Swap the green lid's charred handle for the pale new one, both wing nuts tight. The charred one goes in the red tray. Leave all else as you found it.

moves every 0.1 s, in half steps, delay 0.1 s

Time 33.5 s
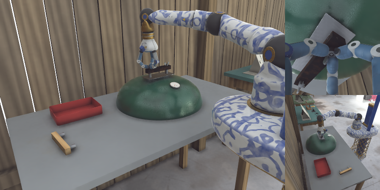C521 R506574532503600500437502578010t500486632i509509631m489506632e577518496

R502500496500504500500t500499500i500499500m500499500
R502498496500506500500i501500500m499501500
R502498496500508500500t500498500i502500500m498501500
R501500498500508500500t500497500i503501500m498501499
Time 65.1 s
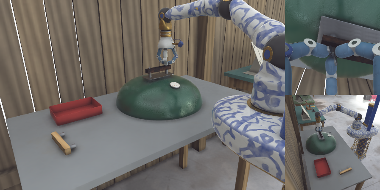C521 R529574548504600500408503460012t500486630i512507629m487505630e587503494

R501500498497388501500t500501500i498499500m504501499
R501500498497388501500
R501500498497390501500m505500499
R501500498498388499500t500501500e510518507
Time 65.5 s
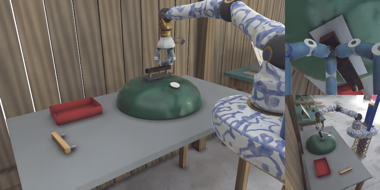C521 R529574547504600499459501409011t500486631i512506630m487505631e589505495

R501502498500388500500
R501502498497390501500i497499499
R501502498497388501500t500502500
R501502498497388501500
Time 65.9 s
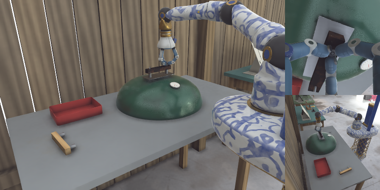C521 R529574547504600500541498409011t500486631i512506630m488504631e591508496

R501502498497388501500
R501502498497388501500
R503502499497388501500
R502502501496388500500
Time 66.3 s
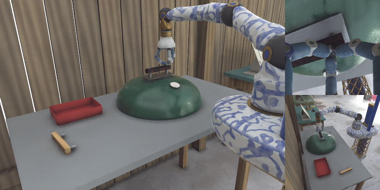C521 R529574547503600500598497481010t500487631i512507631m488504631e592510497

R502502501496388498500
R502502501497388501500
R502502501497388501500m505501498
R502502501497388501500
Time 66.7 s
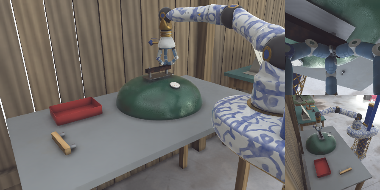C521 R530574547504600500579497561010t500488631i512507631m488504631e592512498

R500502500496390500500i497498499
R500502500496388500500t500499500e500518504
R500502500497388501500i498498499m504501498
R500502500497388501500
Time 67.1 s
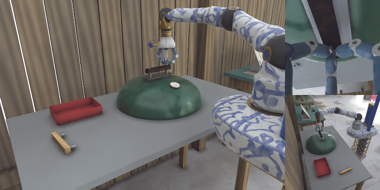C521 R530574547503600500507500600010t500487631i512508631m488504631e593515498

R500502500498396499500t500501500
R500502500498436499500t500499502i500499502m500503502
R500502500498478499500
Rt500499501m500504501
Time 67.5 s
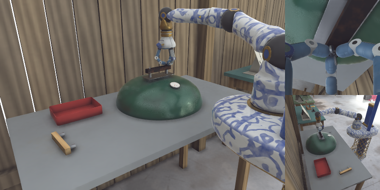C521 R530574547504600500451502587011t500487631i512508631m488505632e593516499

Ri500499502m500504501
Rt500497500i502500501m498506501
R498500499500504500500t500491500i507504500m493509501
R496500498500506500500t500488500i512507499m488512500
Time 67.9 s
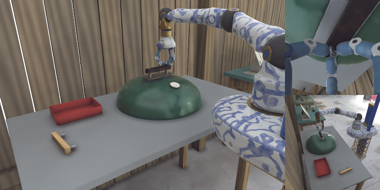C521 R530574547504600500449502586014t500486633i514508634m486506632e593516499

R497500501500506500500i510506499m488511500
R500498500500506500500i505503499
R500498500500508500500m499499500
R500500500500510500500i499500500m502496500
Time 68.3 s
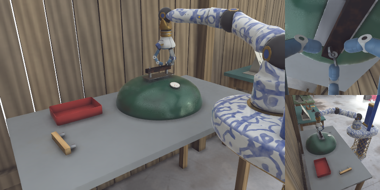C521 R530574547504600499454502589041t500474633i524513632m474518633e592516499

R500500500502526501500m503495500
R500500500503548499500
R500498500503576499500
R500498500503598499500
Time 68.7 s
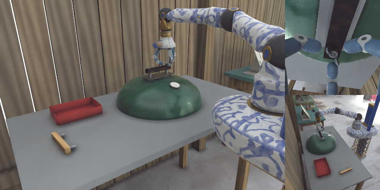C521 R529574547504600500480501598037t500473633i523513633m476513633e592515499

R503500499503608499500e501496498
R501500498502610501500
R500500500504612502500
R500498500504612500500
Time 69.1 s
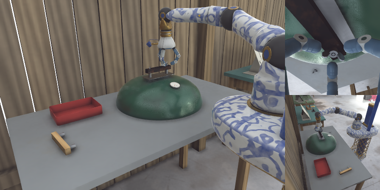C521 R530574547504600499548499587037t500473633i523513633m477513633e592514498

R500498500503612499500
R500500500503610499500e498496499
R500500500503610499500
R500500500503610499500
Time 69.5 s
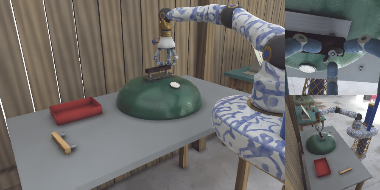C521 R530574547504600500599496511037t500473633i523513633m477513633e592512498

R500500500504612500500
R500498500504612500500
R500498500503612499500
R498500499503610499500
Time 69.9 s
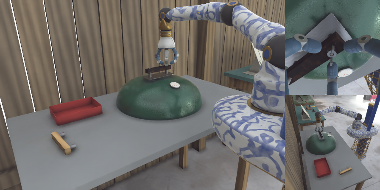C521 R530574547504600500574497433037t500473633i523513633m477513633e591509497

R499500497502610501500
R501500498504610502500e501492498
R502498501503612499500
R500498500503612499500
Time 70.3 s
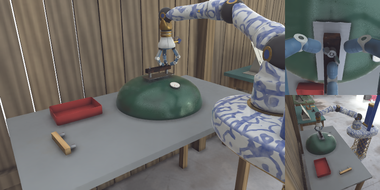C521 R530574547503600500499500400037t500473633i523513633m477513633e591507496

R500500500503610499500
R500500500503610499500
R500498500503610499500
R498498499503612499500
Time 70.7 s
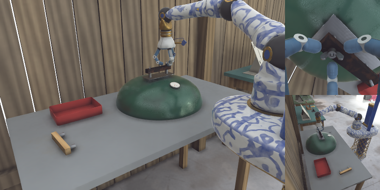C521 R530574547504600500425503434037t500473633i523513633m477513633e589504494

R500500500502612501500
R500500500502604501500e497494496
R500498500503564499500
hold
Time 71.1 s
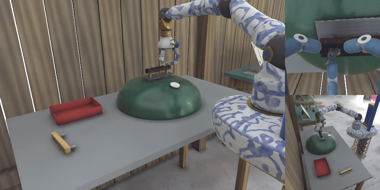C521 R530574547504600500400504500037t500473633i523513633m477513633e587502493

R500500500500502500500
hold
R500500500500502500500t500502500i498499500m503499500
R498500499500514500500t500508500i493496500m508496500
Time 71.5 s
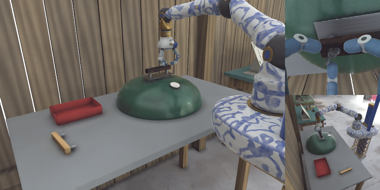C521 R530574547504600500401504510037t500474633i523513633m477513633e587502493

R497500501500524500500t500511500i490494500m511494500
Rt500505500i495497500m504497500
R500500500500500500500t500500499i497498498m503498498
R500500500500494500500t500499500i498499500m502499500
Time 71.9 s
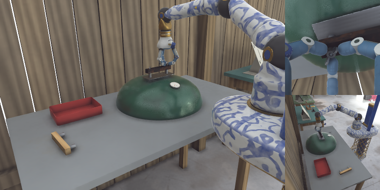C521 R529574547504600500402504521019t500482633i515509633m485509633e586502493

R500500500500490500500t500503500i497498500
R500500500500474500500
R501500498499452502500t500501500i499500500m501499500
R501500498497422501500t500502499i496498498m504497498
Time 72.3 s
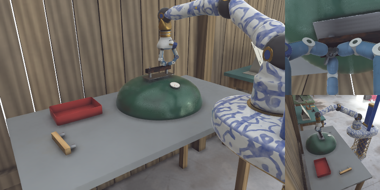C521 R529574547504600500401504510015t500484632i513508633m487508633e587502493

R503500499497398501500t500504498i494495496m507496496
R503500499497388501500t500505497i493494495m508496495
R503498499498386499500
R503498499498386499500t500505498i497495498
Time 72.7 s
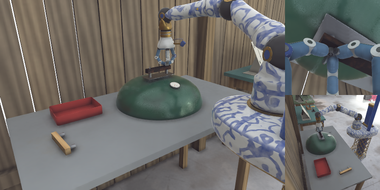C521 R529574547504600500424502435009t500485632i509508631m490506631e589504494

R503498499497386501500t500504498i499496499m504497497
R503498499497386501500t500503499i500497500m503497498
R503500499497386501500t500502499i501497500m501498499e511518510
R503500499497384501500t500501499i502498500
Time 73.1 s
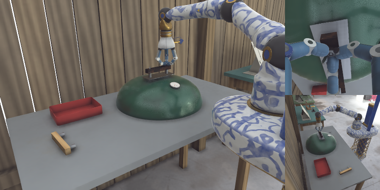C521 R529574547504600500500500400009t500485632i508508631m491506631e590506495

R502500501497384501500i503498501m500499500
R502500501497386501500t500501499m500499500
R502500501497386501500m499499500
R501500503498386499500
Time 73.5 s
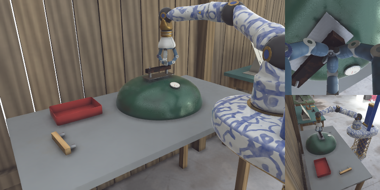C521 R530574547503600500577498436010t500484632i510508632m490506632e592509497

R501500503498384499500t500501500m499500500
R499500502496384500500
R499500502496386500500i501498500m501501500
R499502502497386501500
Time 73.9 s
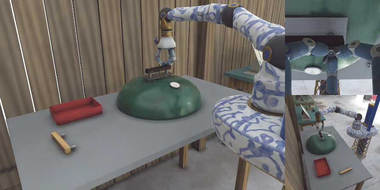C521 R530574547504600500598496517011t500484633i510508632m489505632e592511497

R499500502497386501500
R497500501497386501500
R497502501497384501500e500516504
R498500499497384501500
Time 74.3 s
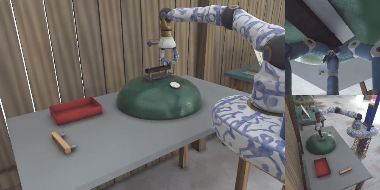C521 R530574548503600500551498586011t500484633i510509632m490506632e592513498

R496500498496386498500m499500500
R496502498496386498500
R497502496497392501500
R499500497499434502500m500499500
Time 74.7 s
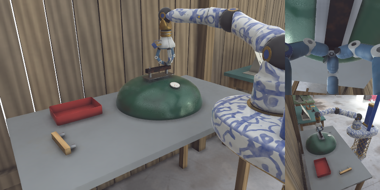C521 R529574548504600500468502595011t500485633i510509632m489507632e592516499

R501500498500476500500m501499500
Ri501497500
hold
hold
R502500496500504500500t500498500i504499501m498501500
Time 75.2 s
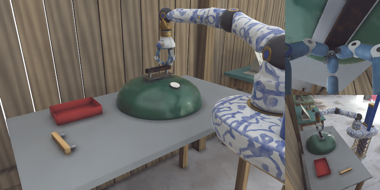C521 R529574548503600500449502586011t500485632i510509632m489506632e592516499

R502498496500506500500t500493500i509502501m492504500
R502498496500508500500t500489500i513504501m488506500
R500500496501508498500i513504501
R499500497501508498500i511502500
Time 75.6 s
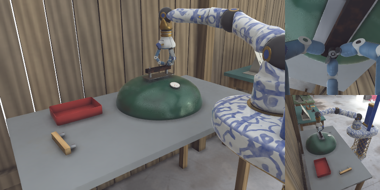C521 R530574547503600500453502588028t500477633i518512632m482511632e593516499

R500498500500510500500i505501500m497502500
R502498501500526500500i501500500
R500500500502548501500i498500500
R500500500503576499500e500500500
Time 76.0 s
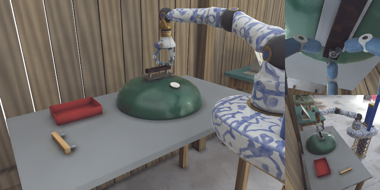C521 R530574547504600500467502594038t500473632i525513632m477513632e592516499

R500498500503600499500
R500500500502608501500
R500500500502610501500
R502500501503612499500
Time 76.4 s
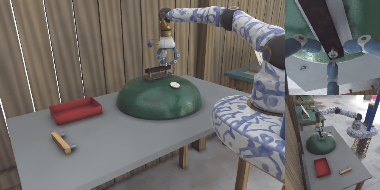C521 R529574547504600500529499596037t500473632i523513632m477513632e592515498

R500498500503612499500
R500498500504612500500e500494500
R500500500504610500500
R501500498503610499500
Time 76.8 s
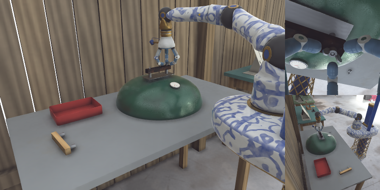C521 R530574547504600500591497541037t500473632i523513632m477513632e592513498

R501500498503610499500
R500498500503612499500
R500498500502612501500
R498500499504610500500
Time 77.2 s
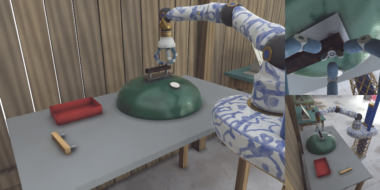C521 R530574547504600500591496459037t500473632i523513632m477513632e591510497

R500500500503610499500
R500500500503612499500e497494496
R500500500503612499500
R498498499503610499500
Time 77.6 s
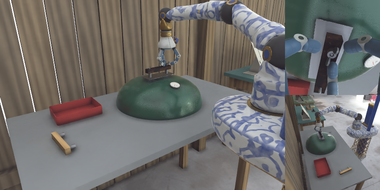C521 R530574547504600500520499402037t500473632i523513632m477513632e591508496

R500498500503610499500
R500500500503610499500
R500500500504612500500
R500498500504612500500
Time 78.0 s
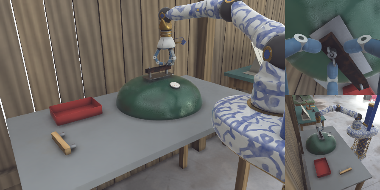C521 R530574547504600500440502420037t500473632i523513632m477513632e589505495

R501498498502610501500e495492497
R500500500502610501500
R500500500502604501500
R500498500502564501500
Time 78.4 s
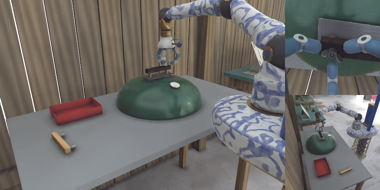C521 R530574547504600500400504491037t500473632i523513632m477513632e588502494

R500498500500522500500
hold
hold
R501502498500516500500t500503500i498499500m502499500
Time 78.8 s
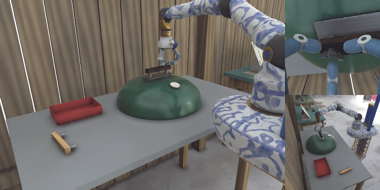C521 R529574547504600500401504510037t500473632i523513632m477513632e587501493

R501502498501528498500t500508500i493496500m507496500
R499500497501518498500t500512500i490494500m510494500
R499500497500502500500t500500499i499499499m501499499
R502500501500494500500t500501499i496498498m504498498
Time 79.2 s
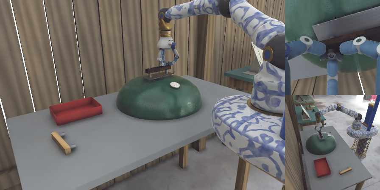C521 R529574547504600500403504523024t500481633i518510633m482510633e587501493

R502500501500490500500t500501500i497498500m503498500
R500500500499474502500t500503501i497498501m503498501
R500498500499452502500t500504501i497498501m503498501
R502498501498422499500t500501500i499500500m501500500
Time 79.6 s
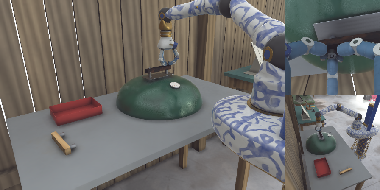C521 R530574547503600500400504507017t500483633i514508632m486508632e588501493

R502500501498398499500t500503498i496498498m504498498
R500500500497388501500t500505497i494497496m507496496
R500500500497386501500t500505497i494496496m507496496
R500500500497384501500t500506497i495497497m507496496e511520510
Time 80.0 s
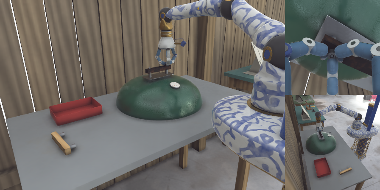C521 R530574547503600500423503436011t500485632i510506630m488507632e589503494

R500498500497384501500
R501498503497386501500
R499500502498386499500
R497500501498384499500t500502499i498499499m505497497
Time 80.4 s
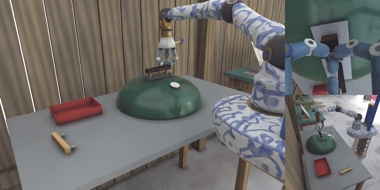C521 R530574547503600500499500400010t500486632i510505630m488507632e591507496

R498500499497384501500i498500500m504497498
R498500499497384501500t500501499i499500500m503498498
R498500499497386501500i499501500m502498498
R498500499497384501500t500501500i500501501m502499499
